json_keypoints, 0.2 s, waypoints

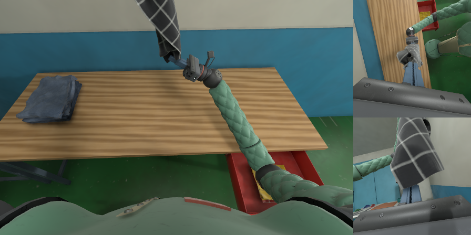R 672 19 1235, 0 87 50, 100 0 0, 2. L 720 96 1604, -10 -31 -94, -94 35 -1, 2. Base. Head 0 54. Camera 137 2 1584, 58 0 -82, 0 -100 0
{"right": {"points": [671.4, -85.1, 1175.3, 660.7, 18.8, 1235.4, 682.5, 18.7, 1235.4]}, "left": {"points": [732.1, 133.9, 1717.4, 709.4, 100.1, 1604.0, 729.7, 92.5, 1604.3]}, "base": [0.0, 0.0, 0.000], "head": [-0.001, 0.949]}

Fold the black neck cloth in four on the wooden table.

{"right": {"points": [671.7, -102.4, 1192.4, 662.0, 8.0, 1239.3, 682.0, 8.0, 1239.3]}, "left": {"points": [735.6, 161.0, 1704.0, 713.0, 122.2, 1592.3, 731.9, 115.8, 1592.5]}, "base": [0.0, 0.1, 0.000], "head": [-0.001, 0.948]}
